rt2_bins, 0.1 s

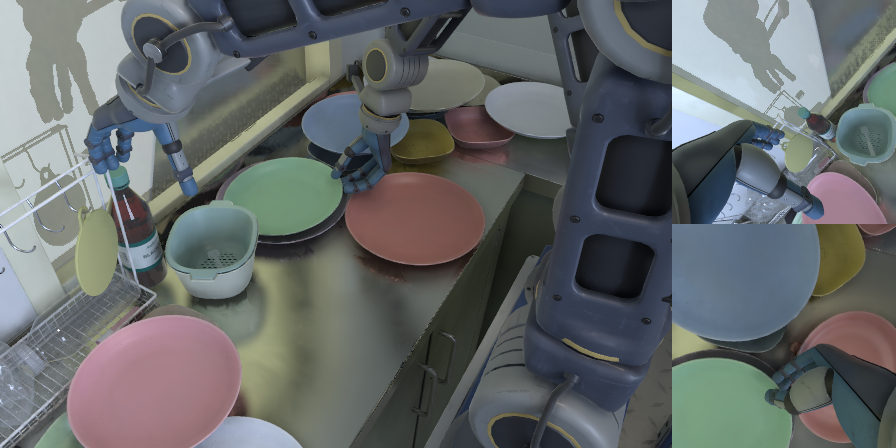R 618 -198 45, 54 54 -64, -46 -45 -77, 10, tips 12 27 105, 16 49 106, 3 49 104, -12 46 103. L 628 159 285, 0 0 -100, -100 0 0, 81, tips 13 10 103, 18 -89 104, 3 -89 105, -11 -90 102. Camera 204 473 654, 40 -62 -67, -85 -53 -1

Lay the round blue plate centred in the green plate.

0 128 128 128 128 128 128 207 128 128 128 128 128 128 128 128 128 128 128 128 128 128 128 128 128 128 0 128 128 128 128 128 128 128 128 128 128 128 128
